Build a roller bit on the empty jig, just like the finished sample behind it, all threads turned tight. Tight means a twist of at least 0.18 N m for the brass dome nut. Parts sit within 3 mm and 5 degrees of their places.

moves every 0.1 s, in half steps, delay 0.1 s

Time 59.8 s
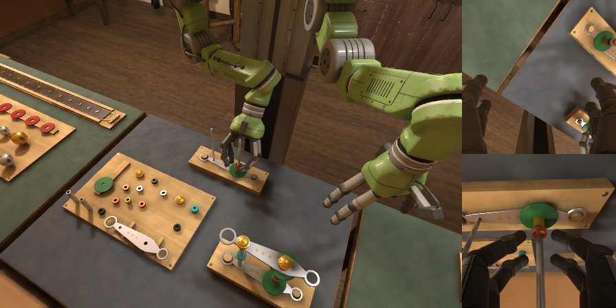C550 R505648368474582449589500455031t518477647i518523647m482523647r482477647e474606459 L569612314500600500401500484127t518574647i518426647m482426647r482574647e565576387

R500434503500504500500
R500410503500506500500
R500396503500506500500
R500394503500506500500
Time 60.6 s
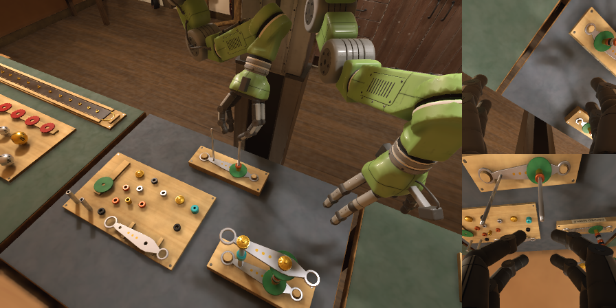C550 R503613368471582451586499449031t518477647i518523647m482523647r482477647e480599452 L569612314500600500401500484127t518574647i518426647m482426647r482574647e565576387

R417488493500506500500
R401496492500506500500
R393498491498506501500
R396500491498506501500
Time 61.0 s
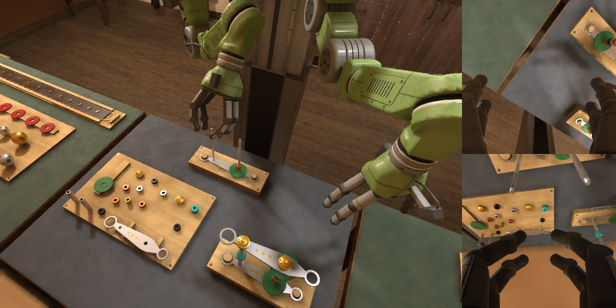C550 R484611365469582452584500445031t518477647i518523647m482523647r482477647e477599455 L569612314500600500401500484127t518574647i518426647m482426647r482574647e565576387

R407512493498506501500
R417528493500506503500
R430554493500506503500e497512522
R441578495500506500500e499514528
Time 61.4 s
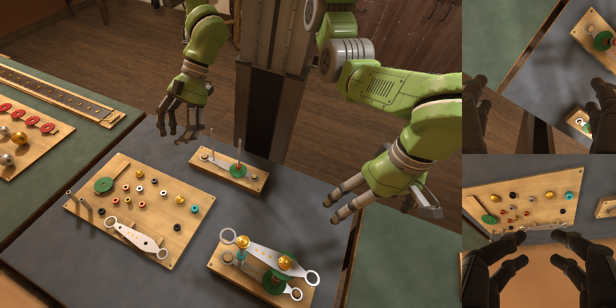C550 R464615363467582453581500442031t518477647i518523647m482523647r482477647e475601458 L569612314500600500401500484127t518574647i518426647m482426647r482574647e565576387

R445588497500506500500
R445592497498506501500
R446592495498506501500
R449590496498506501500
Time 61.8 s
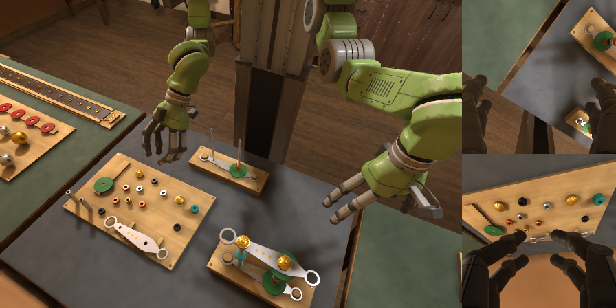C550 R452634362465582455579500438031t518477647i518523647m482523647r482477647e475604463 L569612314500600500401500484127t518574647i518426647m482426647r482574647e565576387

R453582498
R460570497500504500500
R472550499
R484528499
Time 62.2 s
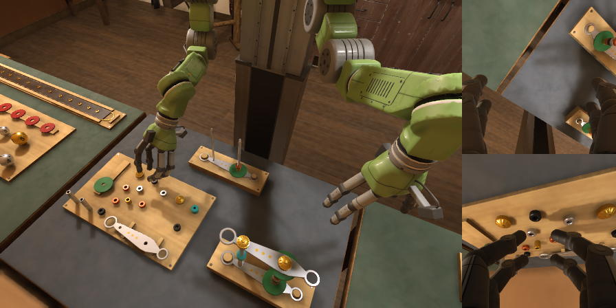C550 R442651361463582457576500436031t518477647i518523647m482523647r482477647e476607464 L569612314500600500401500484127t518574647i518426647m482426647r482574647e565576387

R494512502
hold
R500500503
hold
R501502502
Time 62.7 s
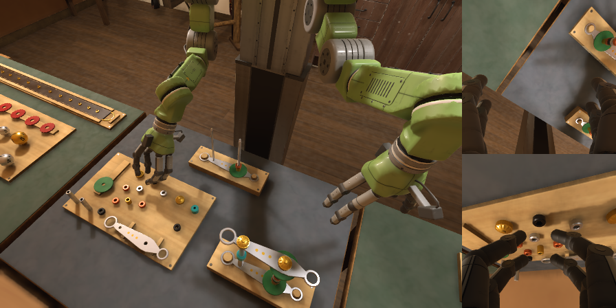C550 R441653361463582457576500436031t518477647i518523647m482523647r482477647e476607464 L569612314500600500401500484127t518574647i518426647m482426647r482574647e565576387

R500512500
R497522500
R498524501
R500522503
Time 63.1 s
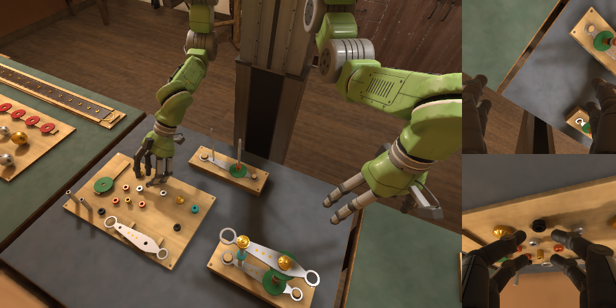C550 R440657360463582457576501435031t518477647i518523647m482523647r482477647e476608464 L569612314500600500401500484127t518574647i518426647m482426647r482574647e565576387

R500512503
hold
hold
Rt500504500i500497500m500497500r500503500
Rt500507500i500494500m500495500r500505500
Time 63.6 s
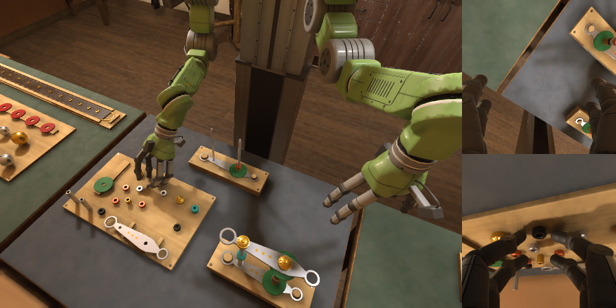C550 R440659360463582456576500436030t518477647i518523647m482523647r482477647e476608464 L569612314500600500401500484127t518574647i518426647m482426647r482574647e565576387

Rm500495500r500505500
Rt500506500i500494500m500495500r500505500
Rt500506500i500494500m500495500r500505500
Rt500506500i500494500m500495500r500505500
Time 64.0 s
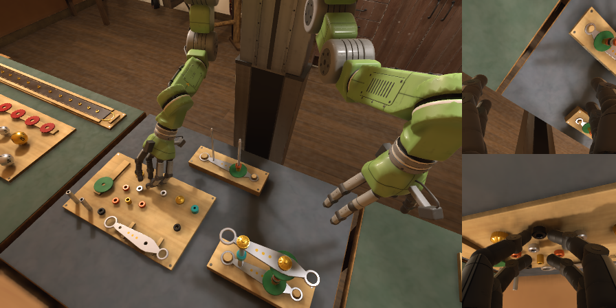C550 R441659360463582456576500436018t518484647i518519647m482517647r482483647e476608464 L569612314500600500401500484127t518574647i518426647m482426647r482574647e565576387

Rt500502499i500498499m500495500r500505500
Rm500495500r500505500
Rm500495500r500505500
Rm500495500r500505500
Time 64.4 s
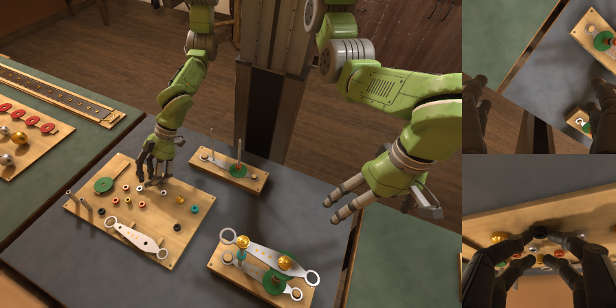C550 R441659360463582456576500436017t518486647i518518647m482512647r482488647e476608464 L569612314500600500401500484127t518574647i518426647m482426647r482574647e565576387

Ri500499500m500495500r500505500
Rm500495500r500505500
Rt500504499i500494499m500496498r500504498
Rt500508497i500489496m500492495r500508495
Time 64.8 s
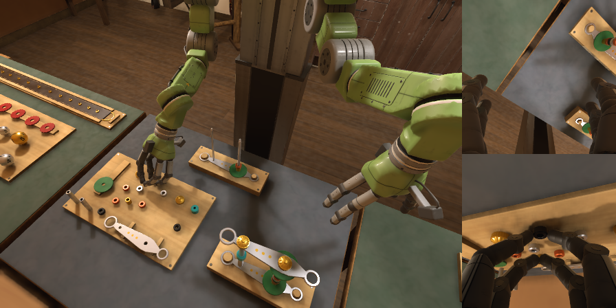C550 R440659360463582456576500436017t518486647i518519647m482507647r482493647e476608464 L569612314500600500401500484127t518574647i518426647m482426647r482574647e565576387

Rm500491495r500509495
Rt500508497i500488496m500491496r500509496
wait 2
R500488503
R504470502
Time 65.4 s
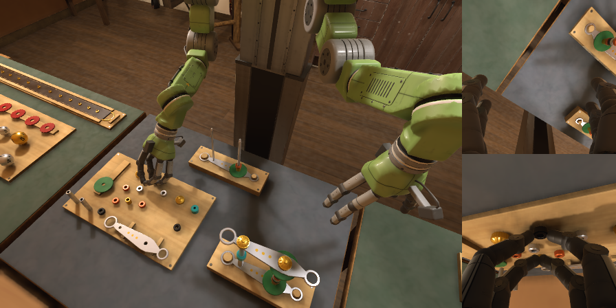C550 R441659360463582456576500435015t518487646i518518646m482506646r482494646e476608464 L569612314500600500401500484127t518574647i518426647m482426647r482574647e565576387

R518442504497498500500t500505499i500492498m500495498r500505498
R535424506498496501500t500504499i500494499m500497499r500503499
R546416508500494500500
R553414507500492500500t500505498i500492497m500495498r500505498
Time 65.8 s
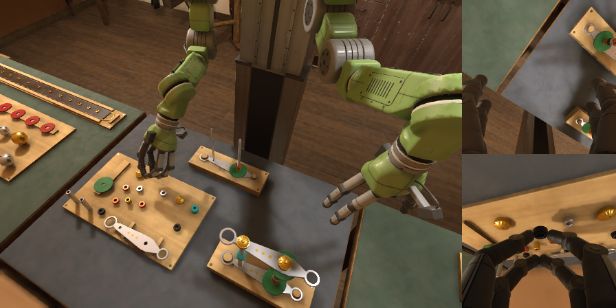C550 R444648361463582455577500437015t518487647i518518647m482506646r482494646e476607465 L569612314500600500401500484127t518574647i518426647m482426647r482574647e565576387

R555416506500492500500i500491497
R555418506500492500500t500506497i500490496m500493497r500507497
R560420507502492499500t500507497i500489496m500492496r500508496
R567426509502492499500t500508497i500488496m500491496r500509496
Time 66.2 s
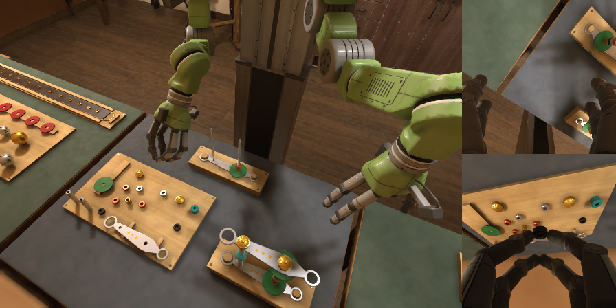C550 R456630362466581453581500441015t518487647i518518647m482506646r482494646e475604464 L569612314500600500401500484127t518574647i518426647m482426647r482574647e565576387

R576434511500492500500i500489496
R584446512500490500500
R592466513500490500500
R595484513500492500500
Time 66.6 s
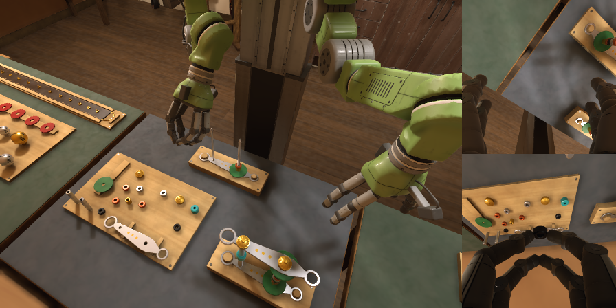C550 R472616364469582451585500447014t518487647i518517647m482506646r482494646e475602460 L569612314500600500401500484127t518574647i518426647m482426647r482574647e565576387

R598494514502492499500
R597500512500492497500
R586502511499494498500
R571504511500494500500
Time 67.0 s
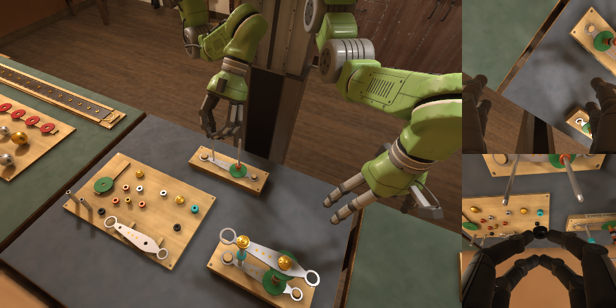C550 R496614366472582449588500452014t518487647i518517647m482506646r482494646e477600455 L569612314500600500401500484127t518574647i518426647m482426647r482574647e565576387

R550502510t500506497i500490497m500493497r500507497
R530502507500496497500t500504498i500494498m500496498r500504498
hold
hold
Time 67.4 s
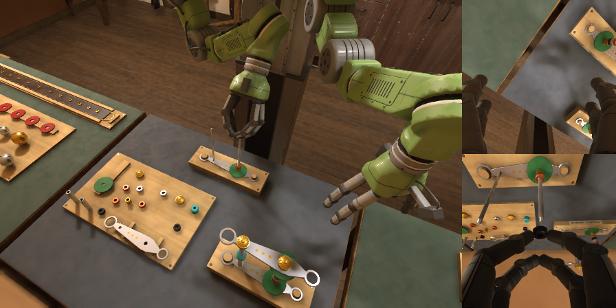C550 R505615368473582449589500454015t518487647i518518647m482506646r482494646e479600453 L569612314500600500401500484127t518574647i518426647m482426647r482574647e565576387

Rm500496499
R500498503
R500500503
R500508503
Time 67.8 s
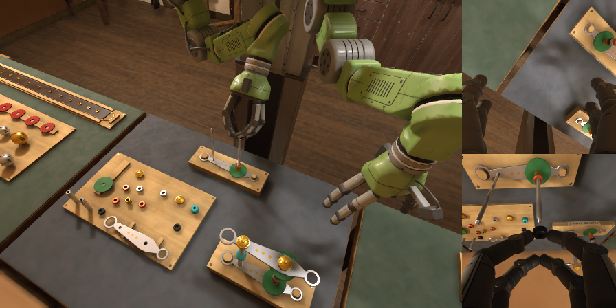C550 R505615368474582449589500455015t518487647i518518647m482507646r482494646e479600453 L569612314500600500401500484127t518574647i518426647m482426647r482574647e565576387

R497518502
R497522502
R497524502
R500532503
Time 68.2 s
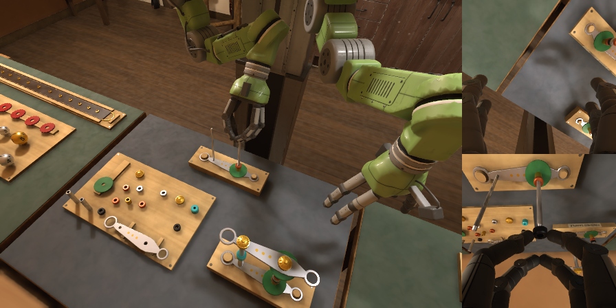C550 R505618367474582449589500455015t518487647i518518647m482506646r482494646e478601454 L569612314500600500401500484127t518574647i518426647m482426647r482574647e565576387

R500546503
R500568503
R500584503
R498582504
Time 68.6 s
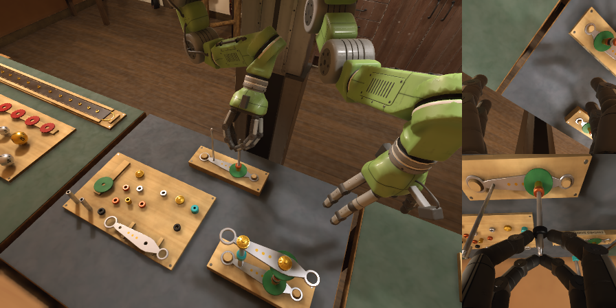C550 R505629367474582449589500455015t518487647i518518647m482506646r482494646e476604456 L569612314500600500401500484127t518574647i518426647m482426647r482574647e565576387

R500568503
R500548503t500506498i500491497m500494497r500506498
R500528503t500504499i500493498m500495498r500505498
R500510503t500501499i500498499m500498499r500502499
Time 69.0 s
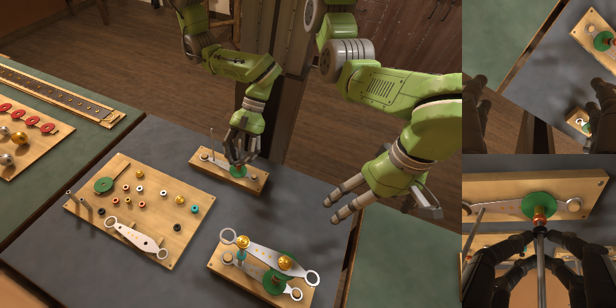C550 R505644367474582449589500455015t518487647i518518647m482506646r482494646e474607459 L569612314500600500401500484127t518574647i518426647m482426647r482574647e565576387

Rt500499500i500501500m500501500r500499500
Rt500499500i500502500m500502500
Rt500498500i500502500m500502500r500498500
Rt500497500i500503500m500503500r500497500
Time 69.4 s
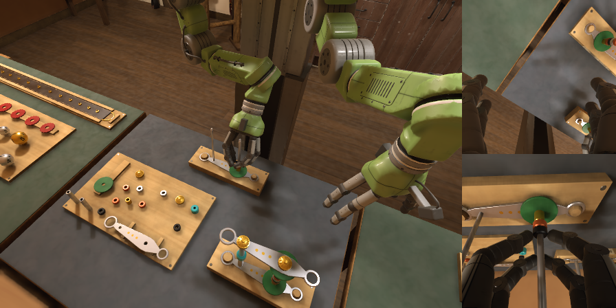C550 R505646367474582449589500455018t518485647i518519647m482507646r482492646e474607459 L569612314500600500401500484127t518574647i518426647m482426647r482574647e565576387

R500500503t500494500i500505500m500507500r500492500
Rt500492500i500508500m500514500r500486500
Rt500495500i500505500
Ri500501500
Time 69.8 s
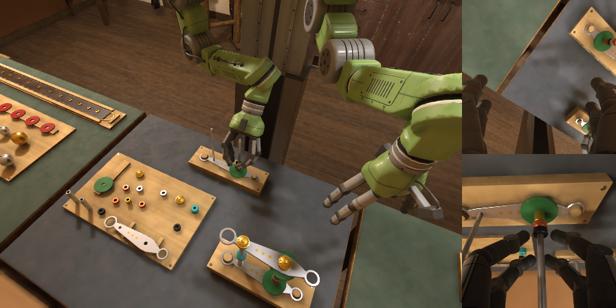C550 R505646367474582449589500455028t518480647i518524647m482514646r482486646e474607459 L569612314500600500401500484127t518574647i518426647m482426647r482574647e565576387

Ri500497500
hold
hold
hold
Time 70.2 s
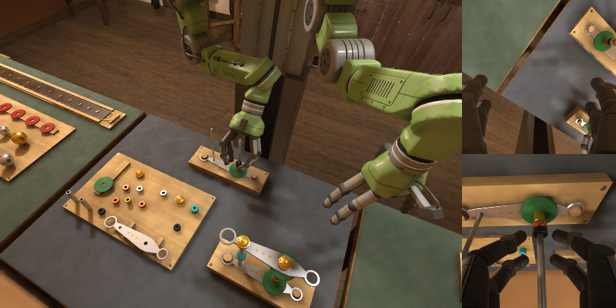C550 R505646367474582449589500455031t518477647i518524647m482522646r482478646e474607459 L569612314500600500401500484127t518574647i518426647m482426647r482574647e565576387

R500484503500502500500
R500464503500506500500
R500438503500510500500
R500416503500514500500
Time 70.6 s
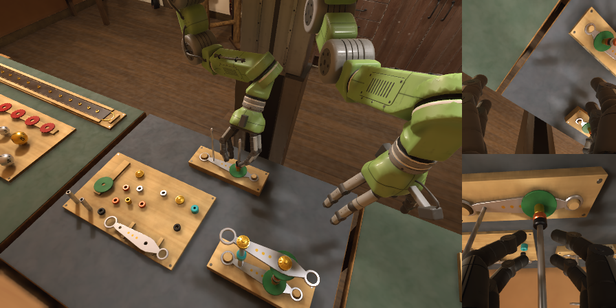C550 R505641368473582450588500452030t518477647i518523647m482522646r482478646e475606458 L569612314500600500401500484127t518574647i518426647m482426647r482574647e565576387

R498402504498516501500
R498400504500518503500
R496410501501516502500
R489424498500516500500
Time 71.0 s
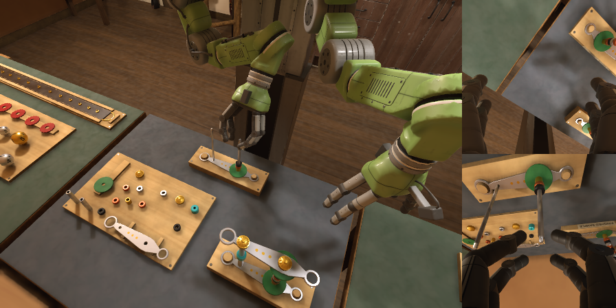C550 R504618368466582453581500441030t518477647i518523647m482523646r482478646e481601450 L569612314500600500401500484127t518574647i518426647m482426647r482574647e565576387

R467448493500516500500
R445470487500514500500
R423486478500514500500
R410496473500516500500
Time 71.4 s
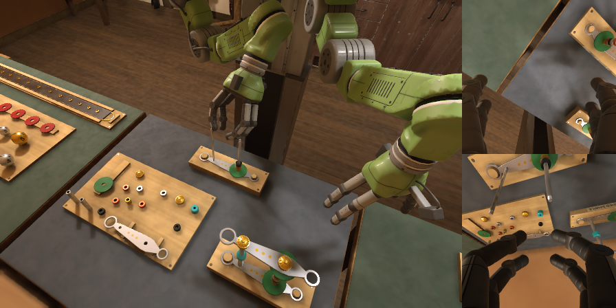C550 R496611365462582457575500434030t518477647i518523647m482523646r482478646e482598448 L569612314500600500401500484127t518574647i518426647m482426647r482574647e565576387

R404500472500518503500
R407502473500516503500e488494491 Le500502500
R419516476498516501500e491500494
R433536481498516501500e490510497
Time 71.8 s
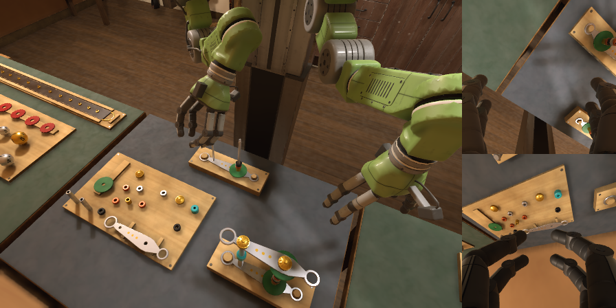C550 R475611358457582462566500425030t518477647i518523647m482523646r482478646e480598445 L569612314500600500401500484127t518574647i518426647m482426647r482574647e565576387

R444560485498516501500
R452578486498516501500
R453588488500516500500
R455590487499516498500
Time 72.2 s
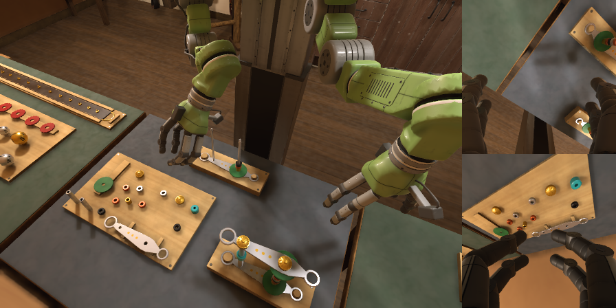C550 R462628354452582469555501417030t518477647i518523647m482523646r482478646e478602445 L569612314500600500401500484127t518574647i518426647m482426647r482574647e565576387

R456590488497516500500
R457586490498516501500
R463576491498514501500
R468564491497512500500
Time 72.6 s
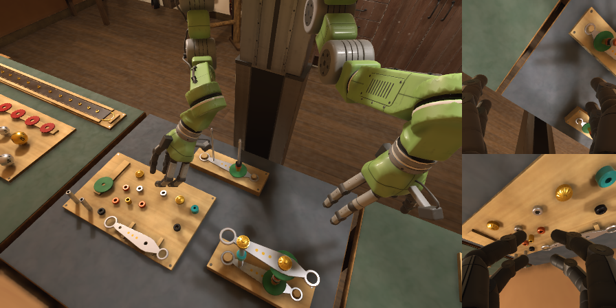C550 R453644352449582474546501411030t518477647i518523647m482523646r482478646e477605444 L569612314500600500401500484127t518574647i518426647m482426647r482574647e565576387

R476546495499508498500
R487528500500504500500
R496512501
hold
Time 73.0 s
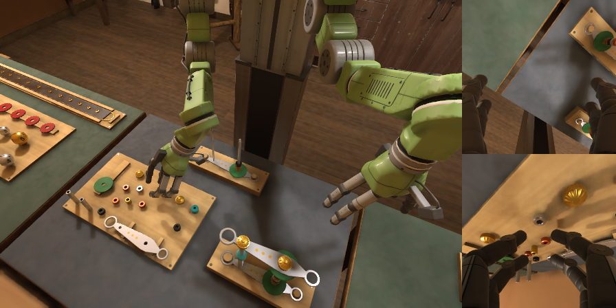C550 R449653350447582477541500409030t518477647i518523647m482523646r482478646e477606442 L569612314500600500401500484127t518574647i518426647m482426647r482574647e565576387

hold
R500512503
R498524501
R498526501
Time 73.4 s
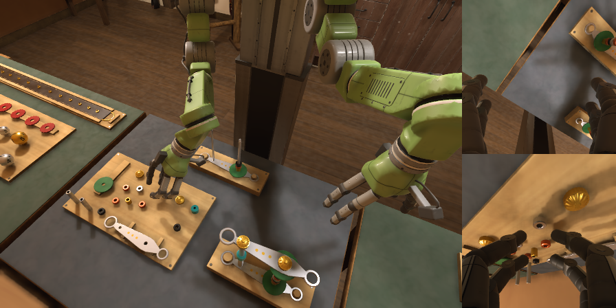C550 R449655351447582477541500409030t518477647i518523647m482523646r482478646e477606442 L569612314500600500401500484127t518574647i518426647m482426647r482574647e565576387

R498520501
R500512503
R500504503
hold
